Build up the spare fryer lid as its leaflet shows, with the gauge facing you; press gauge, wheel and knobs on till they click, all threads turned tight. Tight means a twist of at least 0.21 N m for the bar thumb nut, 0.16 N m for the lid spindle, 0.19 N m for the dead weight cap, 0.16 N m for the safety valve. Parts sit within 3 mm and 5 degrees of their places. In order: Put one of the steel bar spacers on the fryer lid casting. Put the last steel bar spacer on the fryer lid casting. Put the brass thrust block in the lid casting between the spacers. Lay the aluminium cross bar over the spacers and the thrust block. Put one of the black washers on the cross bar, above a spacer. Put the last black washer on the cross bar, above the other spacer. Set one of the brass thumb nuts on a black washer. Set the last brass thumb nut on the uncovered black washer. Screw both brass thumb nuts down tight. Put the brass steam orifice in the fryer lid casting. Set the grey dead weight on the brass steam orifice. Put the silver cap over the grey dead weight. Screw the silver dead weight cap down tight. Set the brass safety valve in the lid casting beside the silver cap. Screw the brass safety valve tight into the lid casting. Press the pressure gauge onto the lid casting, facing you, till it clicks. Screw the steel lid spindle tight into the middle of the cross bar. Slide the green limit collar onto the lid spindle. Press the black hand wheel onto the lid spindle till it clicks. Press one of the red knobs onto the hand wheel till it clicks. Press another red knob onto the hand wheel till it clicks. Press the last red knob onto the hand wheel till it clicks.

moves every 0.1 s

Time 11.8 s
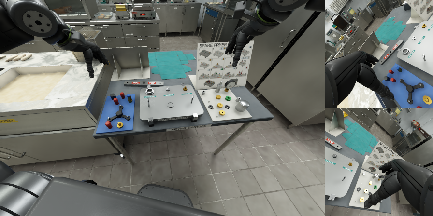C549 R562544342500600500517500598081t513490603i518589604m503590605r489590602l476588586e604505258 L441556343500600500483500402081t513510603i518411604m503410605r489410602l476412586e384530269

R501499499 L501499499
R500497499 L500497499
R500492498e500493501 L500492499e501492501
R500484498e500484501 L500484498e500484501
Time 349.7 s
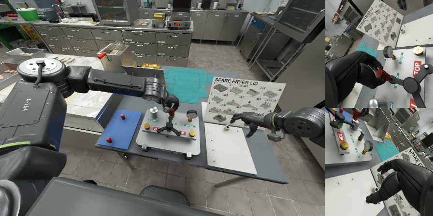C549 R591610310500600500457500590070t513498605i520580606m505581605r492533556l482533550e632554222 L513609334500600500421500439018t511475604i520445605m504444605r492464547l482465543e422547311

L498503496
L498505497
L498506499
L499506499
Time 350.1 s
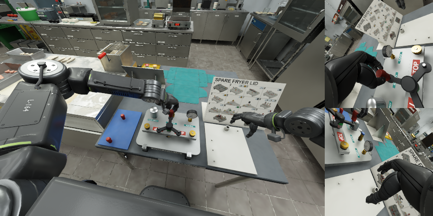C549 R591610310500600500457500590070t513498605i520580606m505581605r492533556l482533550e632554223 L513611334500600500421500439018t511475604i520445605m504444605r492464547l482465543e422548311

L499505499
L499505499
L499506499
L499506499
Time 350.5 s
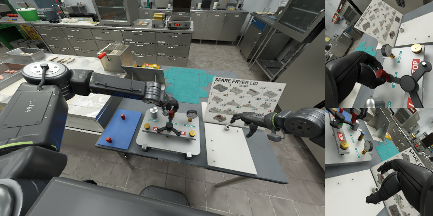C549 R591610310500600500457500590070t513498605i520580606m505581605r492533556l482533550e632554223 L513613334500600500421500439018t511475604i520445605m504444605r492464547l482465543e422549311

L499506499
L499505499
L499504499
hold
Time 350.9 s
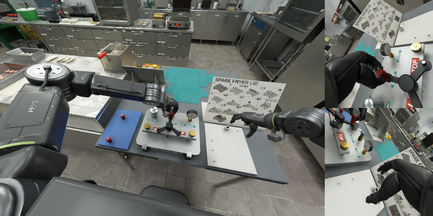C549 R591610310500600500457500590070t513498605i520580606m505581605r492533556l482533550e632554222 L513615334500600500421500439018t511475604i520445605m504444605r492464547l482465543e422551311

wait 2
Lt504474490
L499502499
L499503499
L499504499
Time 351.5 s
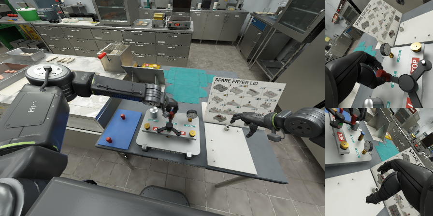C549 R591610310500600500457500590070t513498605i520580606m505581605r492533556l482533550e632554223 L513615334500600500421500439018t511475604i519445605m504444604r492464547l482465543e422551312

L499505499
L499507499
L499508499
L498509499
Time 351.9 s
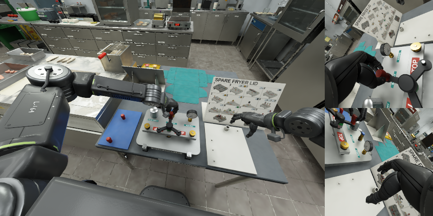C549 R591610311500600500457500590070t513498605i520580606m505581605r492533556l482533550e632554223 L514615334500600500421500439018t511475604i519445605m504444604r492464547l482465543e422551312

L498510499
L498511499
L499512499t504473488i499513496m501512495
L499500500
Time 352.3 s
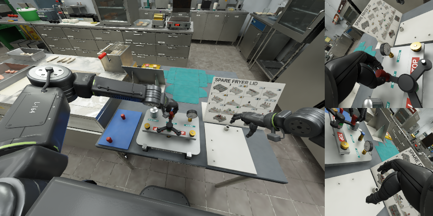C549 R591610311500600500457500590070t513498605i520580606m505581605r492533556l482533550e632554224 L514616335501600501421501439018t511475604i520445605m504444604r492464547l482465543e422552312

hold
L499499499
hold
hold
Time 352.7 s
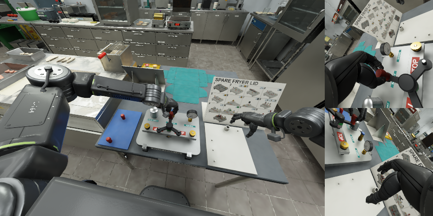C549 R591610311500600500457500590070t513498605i520580606m505581605r492533556l482533550e632554223 L513615334500600500421500438018t512475604i521445605m505443604r492464547l482465543e422551311

hold
L499498498
L499496498
hold
hold
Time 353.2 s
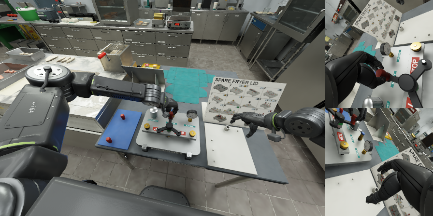C549 R591610310500600500457500590070t513498605i520580606m505581605r492533556l482533550e632554222 L513615334500600500421500438018t512474604i521445605m505443604r492464547l482465543e422551311

hold
L500496498t502486496i498507498m500507498
L499493498t500501500i500501500m500501500
L497480498i500499500m500499500
L491468497t500501500i500498500m500499500
L474471494t500502500i500497500m500498500
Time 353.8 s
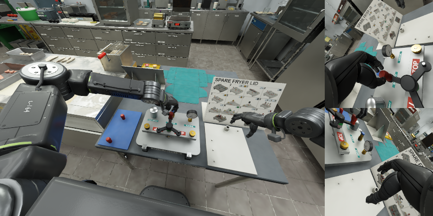C549 R591610310500600500457500590070t513498605i520580606m505581605r492533556l482533550e632554222 L512610333500600500421500439020t512475604i521444605m505442605r492464547l482465543e420548310

L457485491t500508500i500494500m500494500r500502502l500500502e462492479
L445503488i499495500m500495500r500501505l500502504e450500471
L440515487m500498500l500501503e448506466
L438522486r500500503l501501504
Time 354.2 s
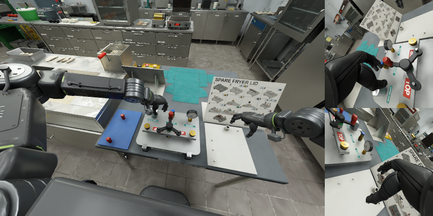C549 R591610310500600500457500590070t513498605i520580606m505581605r492533556l482533550e632554222 L496608330501600500421501439033t512483604i520438605m505437605r492466551l482466546e405547302

L438524486r500500502l501501503
L438525485
L439524485r500500502
L440524486l500500501
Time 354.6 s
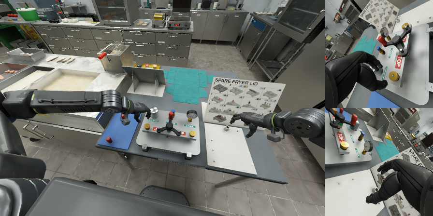C549 R591611310500600500457500590070t513498605i520580606m505581605r492533556l482533550e632554223 L475617326501600500421501439033t512483604i520438605m505438605r492466553l482467549e389553285

L440523486r500500502
L440523486
L439523486
L439524486
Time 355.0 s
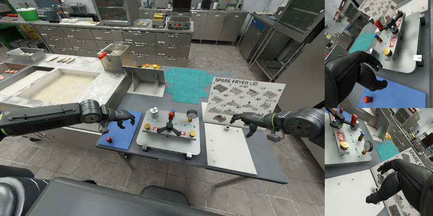C549 R591611311500600500457500590070t513498605i520580606m505581605r492533556l482533550e632554223 L454625321501600500421501439033t512483604i520438605m505438605r492466555l482467550e379556265

L439524486e488506450
L440523486e491506454
L442523486e495506460
L450525488e497503473
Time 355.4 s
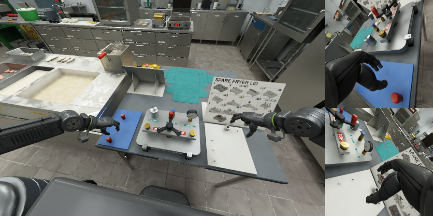C549 R591610311500600500457500590070t513498605i520580606m505581605r492533556l482533550e632554223 L433633316501600500421501438033t512483604i520438605m505438605r492466555l482467550e375558248

L462524491e499499488
L477518495
hold
hold
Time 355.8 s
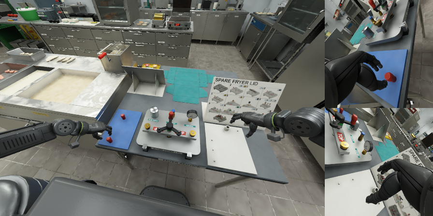C549 R591610311500600500457500590070t513498605i520580606m505581605r492533556l482533550e632554223 L423640314501600500421501439033t512483604i520438605m505438605r492466555l482467550e375558245

hold
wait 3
L501500499
hold
hold
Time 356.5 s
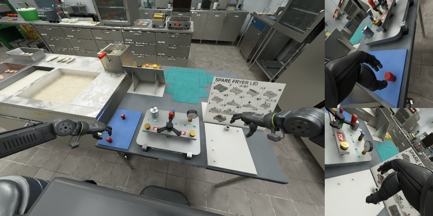C549 R591610311500600500457500590070t513498605i520580606m505581605r492533556l482533550e632554223 L423640314500600500421500439033t512483604i520438605m505438605r492466555l482467550e375558245

L501499499
hold
hold
L500508499
L501516499
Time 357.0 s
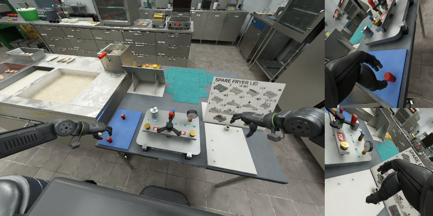C549 R591610311500600500457500590070t513498605i520580606m505581605r492533556l482533550e632554223 L424641314500600500421500439033t512483604i520438605m505438605r492466555l482467550e375558246

L501523499
L502523499
L501516499
hold
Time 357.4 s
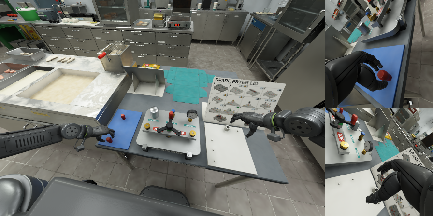C549 R591610311500600500457500590070t513498605i520580606m505581605r492533556l482533550e632554223 L424648314501600500421500439033t512483604i520438605m505438605r492466555l482467550e375558251

hold
hold
hold
L500500499t501499500i500502500m500502500
L500501499t501493500i500508500m500507500
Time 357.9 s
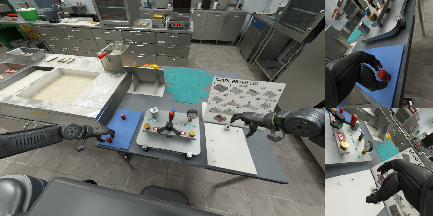C549 R591610311500600500457500590070t513498605i520580606m505581605r492533556l482533550e632554223 L424648314500600500421500439033t512483604i520438605m505438605r492466555l482467550e375558252

Lt501489500i500512500m500511500
L500501499t500490500i500508500m500510500
Lt500499501i500501500m500499500
Lt501490497i499504498m500503498r500500499l500500499
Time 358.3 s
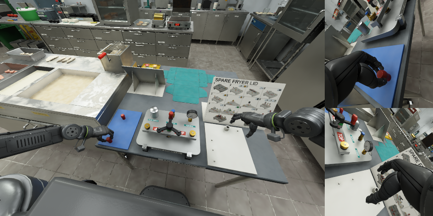C549 R591610311500600500457500590070t513498605i520580606m505581605r492533556l482533550e632554223 L424649314500600500421500439021t513478605i521446606m505445606r492466555l482467550e375558252

Lt502479492i498510496m500509495r500500497l500500498
Lt503473488i498514495m500513494
Lt503474489l501500498
Lt503474489i497516495m499515494r500500498l501499498
